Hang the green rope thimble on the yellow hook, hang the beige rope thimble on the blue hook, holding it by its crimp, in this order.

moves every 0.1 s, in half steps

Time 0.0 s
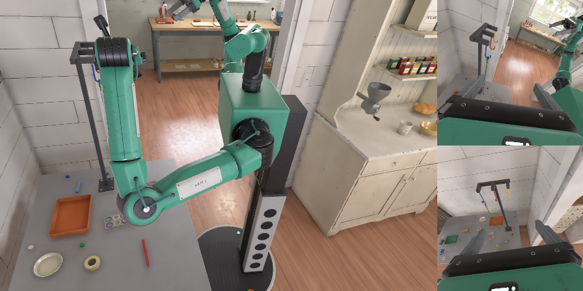C536 R452565576423558474465496594110e529600645 L431578458481545587594483529110e458635369

R503498497 L503498497
B498502504
B494509514
B489517526
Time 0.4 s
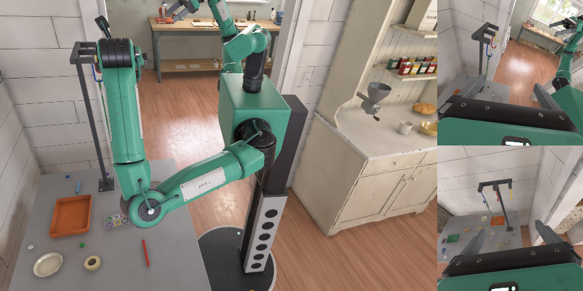C536 R450566572424558471462497593110e527600643 L433578453479545586593483532110e462635366

B483525539
B478533550
B474539560
L507498496 B470542567
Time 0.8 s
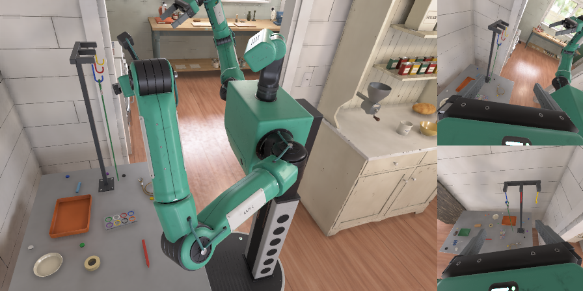C536 R452565539429558459448496585110e516599626 L454578419465545582587483547110e492635341

B468544572
B467546574
B467546574
B468544571
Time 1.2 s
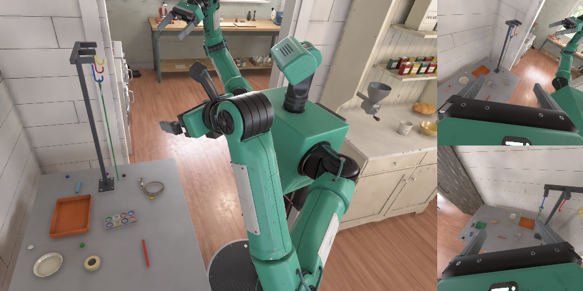C536 R459565504439558446432496573110e504600598 L484578387449545574576483563110e543635315

B471541565
B475536557
B480530547
B485523536
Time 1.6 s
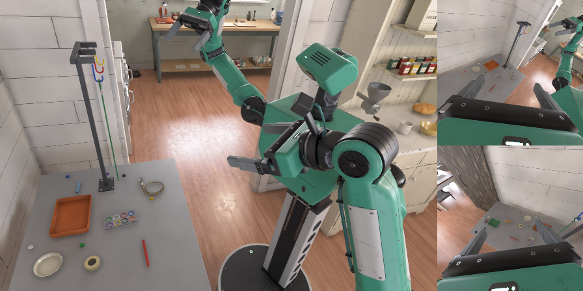C536 R473565472449558437420496560110e499600573 L518578361437544564564483575110e587635302

B491514522
B496505509
hold
hold
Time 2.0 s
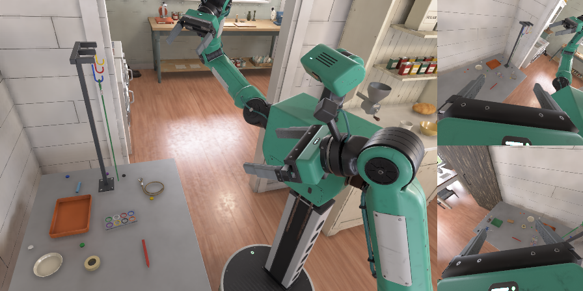C536 R474565466452558434418496557110e498600568 L525578358435545561561483578110e597635300

hold
hold
hold
hold
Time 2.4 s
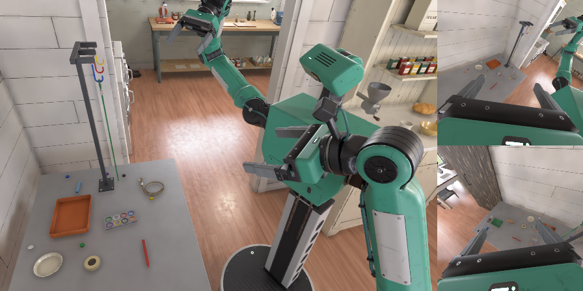C536 R475565466452558434418496557110e498600568 L525578358435545561561483578110e597635300

hold
hold
hold
R492508508499504502460
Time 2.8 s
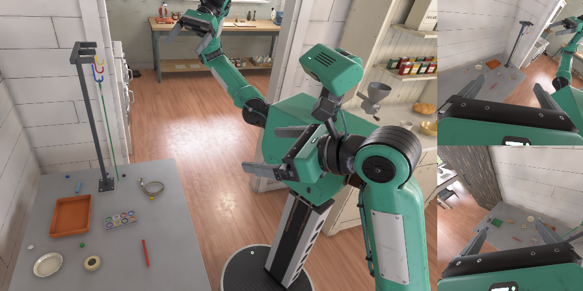C536 R474566467451558434418496557110e498600568 L524578358435545561561483578110e597635300

R476522519497508505460
R456538530496512507460
R438550539494516508460
R426558542494518508472
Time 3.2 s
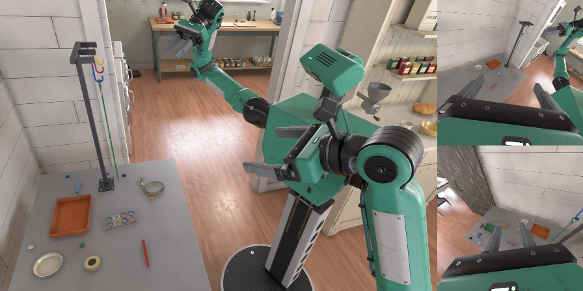C536 R463575474442552437425495565033e489616566 L525578358435545561561483578110e597635300

R422562543492520510500
R423564545492522510500
R425564544490522511500e457638430
R430564547490524511500e493626456
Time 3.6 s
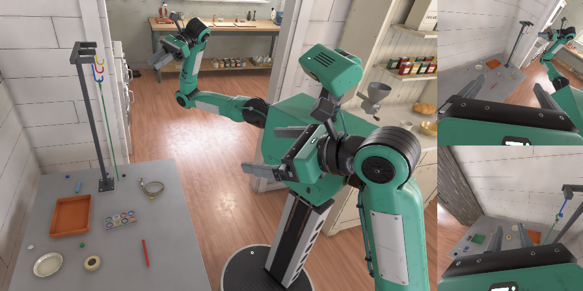C536 R445589484429542443436495576033e475647551 L524578358435545561561483578110e597635300

R431566553490524511500e518618473
R432566555490524511500
R430568555491524513500
R431568553491524513500
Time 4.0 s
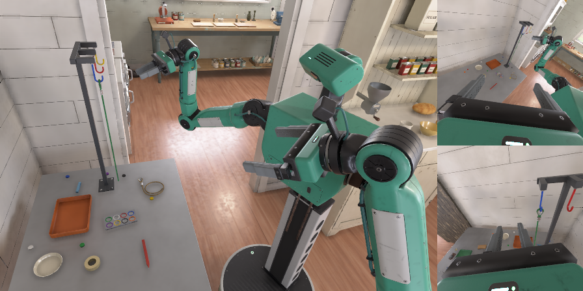C536 R429604496417531453450496587033e479674542 L525578358435545561561483578110e597635300

R433570554490526511500
R436570556491526513500
R438566555491524513500
R436558541494520510500
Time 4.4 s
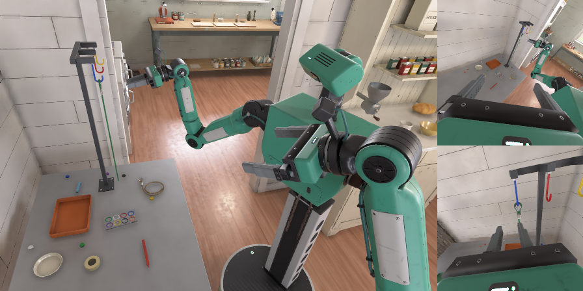C536 R415618507408521467466500594033e489694533 L525578358435545561561483578110e597635300

R434546525496516507500
R446528508497508505500
R462512497
R483502496500502502500
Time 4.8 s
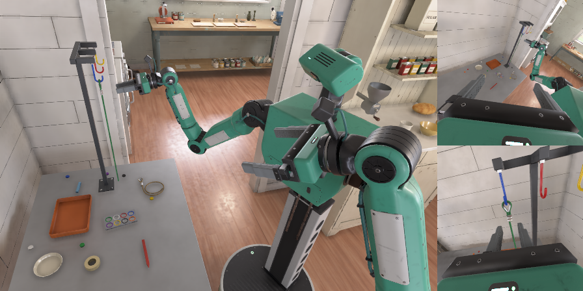C536 R403624509406518471471500596033e491700529 L524578358435545561561483578110e597635300

hold
hold
hold
hold
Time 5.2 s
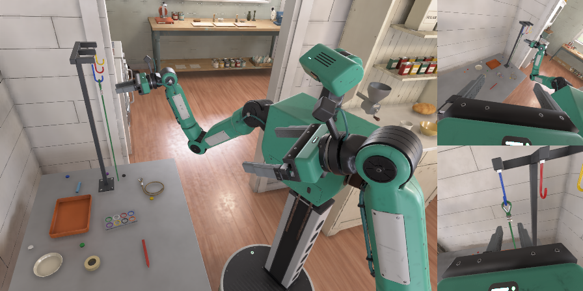C536 R403624509406518472471500596033e492700529 L525578358435545561561483578110e597635300

R502498500
R504496499
hold
hold
hold
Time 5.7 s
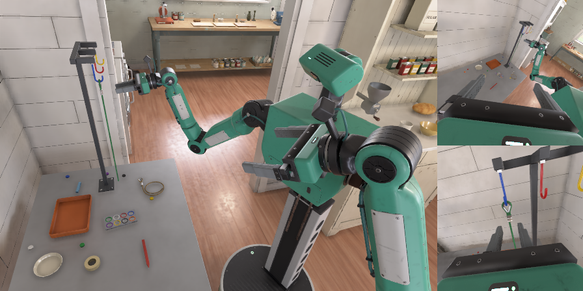C536 R403624509406518472471500596033e491700529 L525578358435545561561483578110e597635300

R492500494
R477502490
R467504486
R463506485
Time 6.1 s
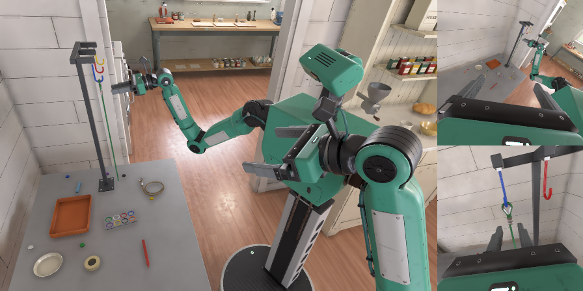C536 R398625507406518472471500596033e490699528 L525578358435545561561483578110e597635300

R464506487e486494485
R466504488
R470504489
R479500491
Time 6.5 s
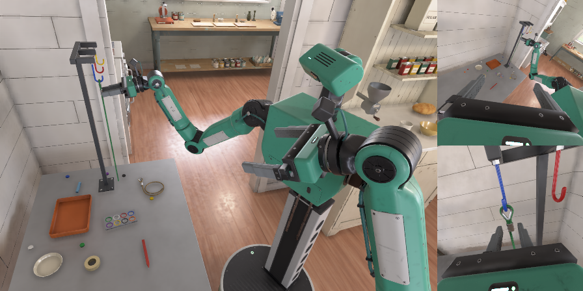C536 R390627504406518472471500596033e487697526 L525578358435545561561483578110e597635300

R491498496
hold
hold
hold
R504498499
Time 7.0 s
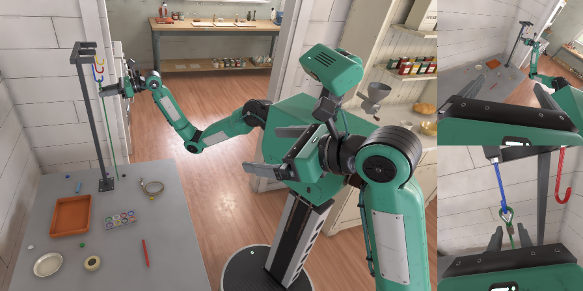C536 R388627504406518472471500596033e487697526 L525578358435545561561483578110e597635300

R504498499500498500466
hold
hold
hold
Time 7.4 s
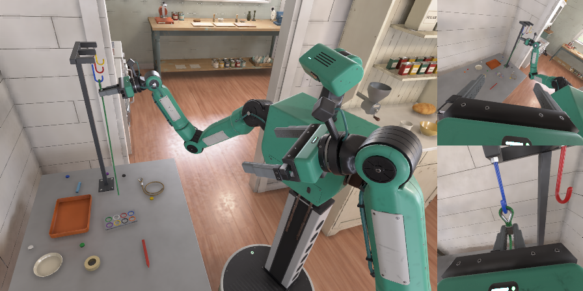C536 R388627503406518471470500596014e487697526 L525578358435545561561483578110e597635300

hold
hold
hold
hold
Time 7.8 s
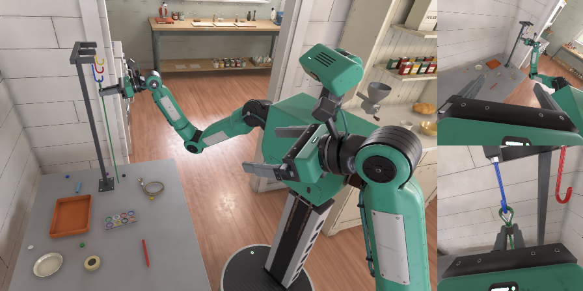C536 R388627503406518471470500596014e487697526 L525578358435545561561483578110e597635300

R506496500
hold
hold
R504496499
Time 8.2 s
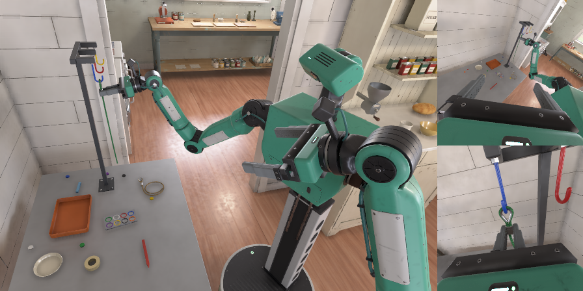C536 R388627504406518471470500596014e487697526 L525578358435545561561483578110e597635300

hold
hold
R511496501504500491500
R516494504507500480500
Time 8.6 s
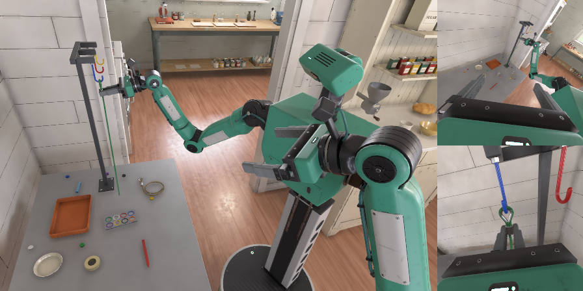C536 R389627503407521471470500596014e486696527 L525578358435545561561483578110e597635300

R520492505509500471500
R522492507510500466500
R522490505512500466500
R522490505512500466500
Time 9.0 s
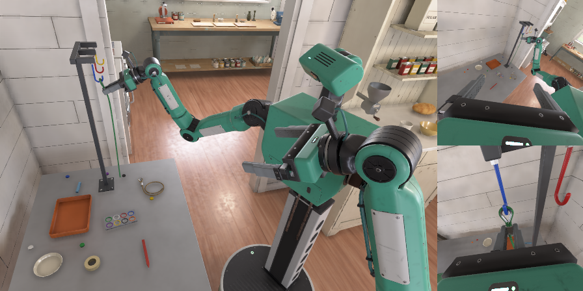C536 R392626505414544474471500596014e480683535 L525578358435545561561483578110e597635300

R522488507511500464500e477418547
R522486507511498464500e487406561
R522484507510498466500e496398565
R522482507510500466500e502390564
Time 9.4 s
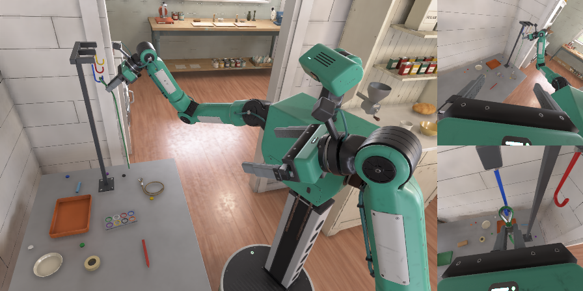C536 R396624506429567478470500595014e478664547 L525578358435545561561483578110e597635300

R520476505510500466500e508374562
R518470506510500468500e514366556
R518464506506500476500e517380541
R517462508502500485500
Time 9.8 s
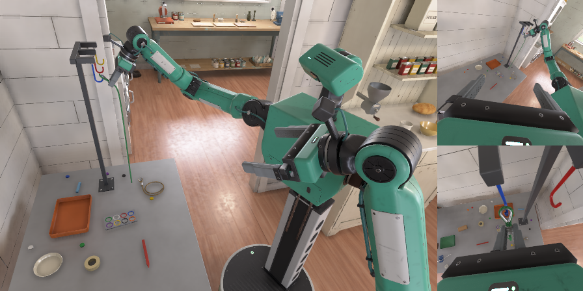C536 R399619507445582484471499596014e480637559 L525578358435545561561483578110e597635300

R520464522
R522470538502498500500
R507482560
R489488579
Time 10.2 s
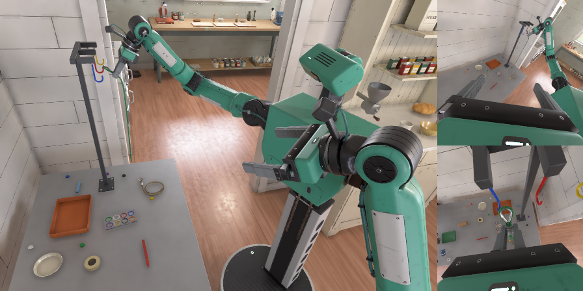C536 R402612513449585484470500595014e480636559 L525578358435545561561483578110e597635300

R480496590
R476498597
R475498595
R474496591
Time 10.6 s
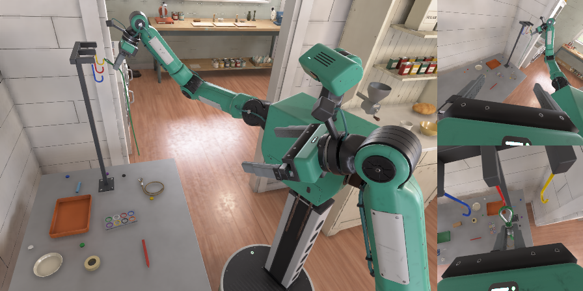C536 R396612535450585484470500595014e480638558 L525578358435545561561483578110e597635300

R470496584
R467494573
R470494551500502502500
R477494531
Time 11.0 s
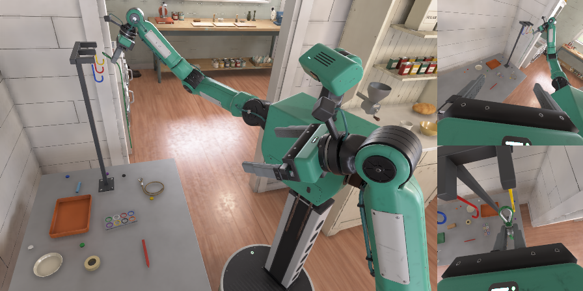C536 R389611551450585484470500595014e481631560 L525578358435545561561483578110e598635300

R488494516
hold
hold
hold
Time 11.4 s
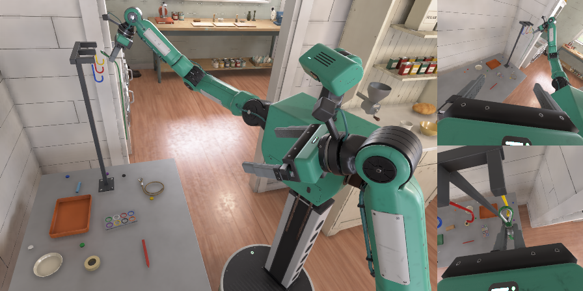C536 R387611553449585484471500596014e482629561 L525578358435545561561483578110e598635300

hold
hold
hold
hold
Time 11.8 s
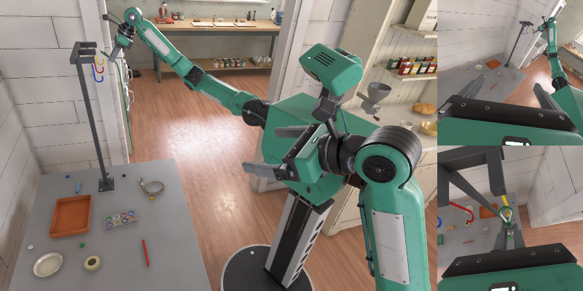C536 R386611553449585484471500596014e482629561 L525578358435545561561483578110e598635300

R501510498
R499524494
R497530495
R495528497
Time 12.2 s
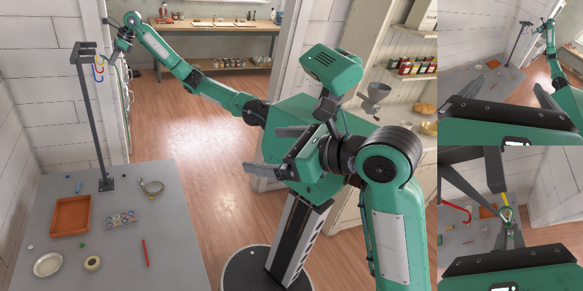C536 R385616552449585484471500596014e481634560 L525578358435545561561483578110e598635300

R497526497498500507500
R497524495496498516500
R495522495494500524500
R492520494492500531500
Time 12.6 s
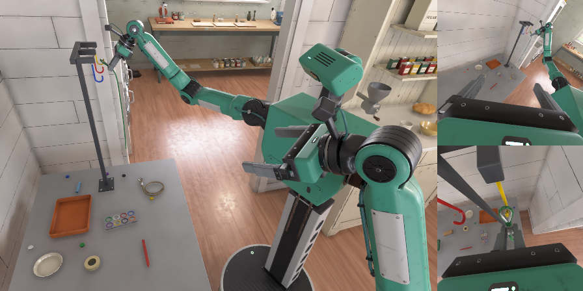C536 R384621552442580482470500595014e478648555 L525578358435545561561483578110e598635300

R490518494490500534500
R488514495490500534500
R486510495488500534500
R486506493488500534500
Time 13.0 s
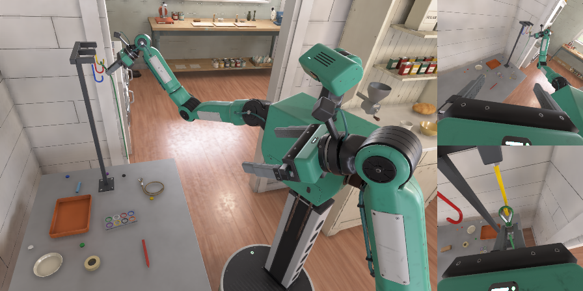C536 R380625550423558476470500595014e478666547 L525578358435545561561483578110e598635300

R486504493490500534500e501564454
R486504493491502535500
R483504492489502536500
R484502494488500534500
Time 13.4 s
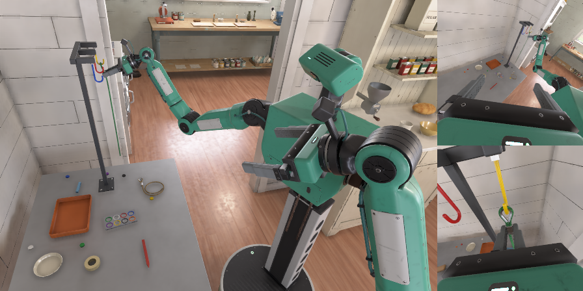C536 R376627549410534473471499596014e479679537 L525578358435545561561483578110e597635300

R488502495491500529500
R491502496493500520500
R497502497496500509500
R499502496500500502500
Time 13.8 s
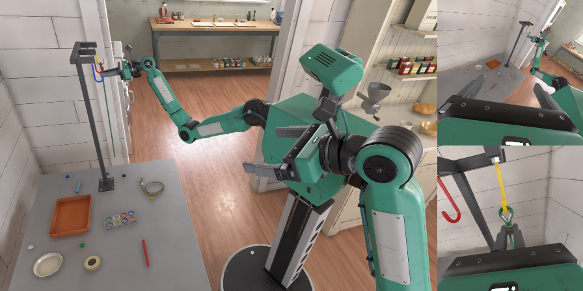C536 R374627549406516472471500596014e480686531 L525578358435545561561483578110e597635300

hold
hold
hold
hold
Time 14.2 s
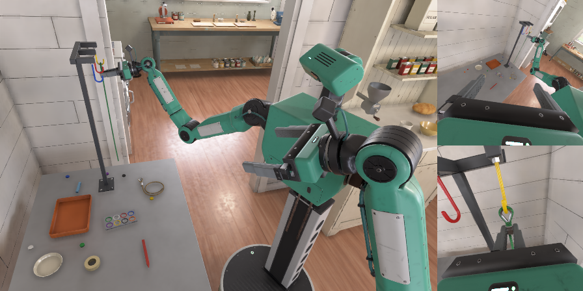C536 R374627549405516472471499596014e480686531 L525578358435545561561483578110e597635300

hold
hold
hold
hold
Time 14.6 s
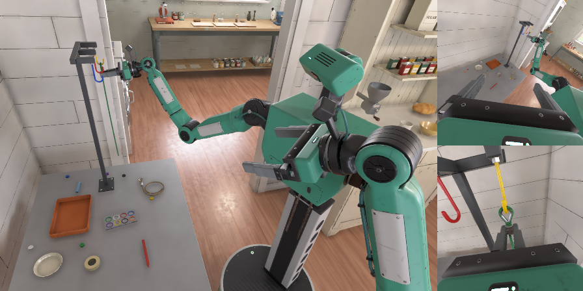C536 R374627549405516472471499596014e480686531 L525578358435545561561483578110e597635300

hold
hold
hold
hold
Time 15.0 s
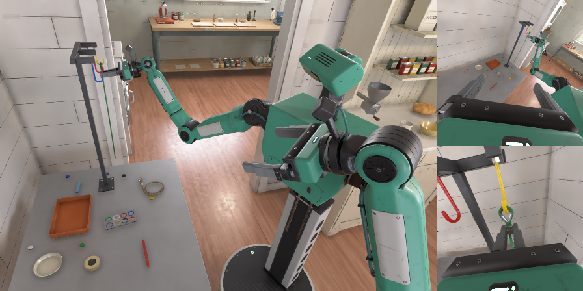C536 R374627549405516472471499596014e480686531 L525578358435545561561483578110e597635300

hold
hold
hold
hold
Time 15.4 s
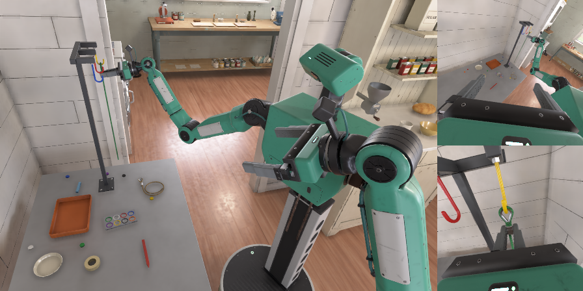C536 R374627549405516472471499596014e480686531 L525578358435545561561483578110e597635300

hold
hold
hold
hold
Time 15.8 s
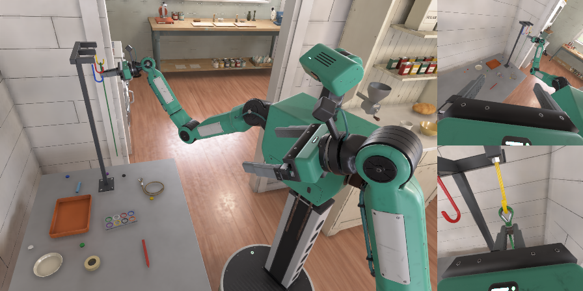C536 R374627549405516472471499596014e480686531 L525578358435545561561483578110e597635300

hold
hold
hold
hold
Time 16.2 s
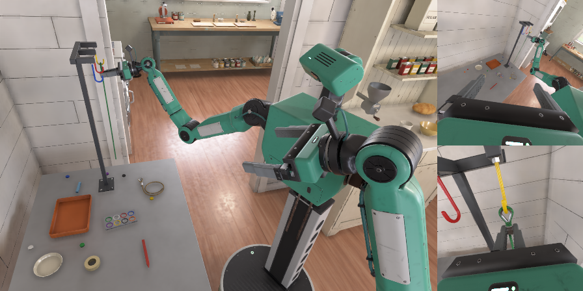C536 R374627549405516472471499596014e480686531 L525578358435545561561483578110e597635300

hold
hold
hold
hold
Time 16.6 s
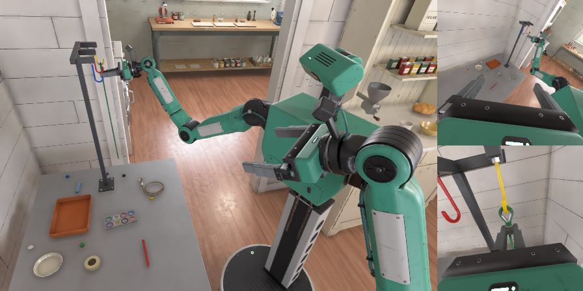C536 R374627549405516472471499596014e480686531 L525578358435545561561483578110e597635300

hold
hold
hold
hold
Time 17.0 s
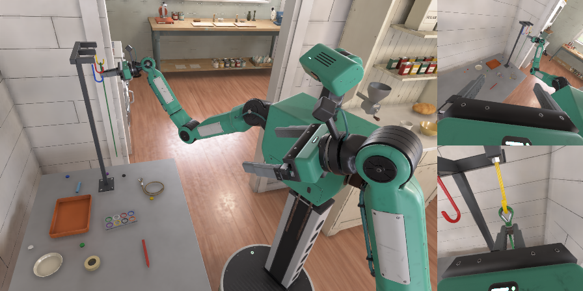C536 R374627549405516472471499596014e480686531 L525578358435545561561483578110e597635300

hold
hold
hold
hold
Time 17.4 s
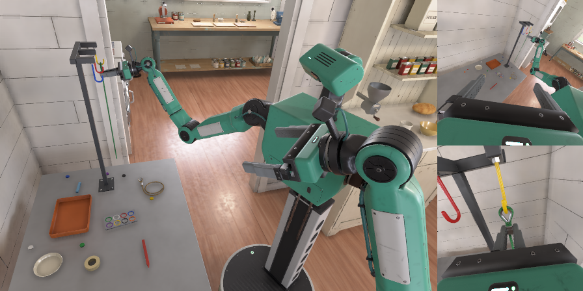C536 R374627549405516472471499596014e480686531 L525578358435545561561483578110e597635300

R502498500500500500500
hold
hold
R504498499
hold
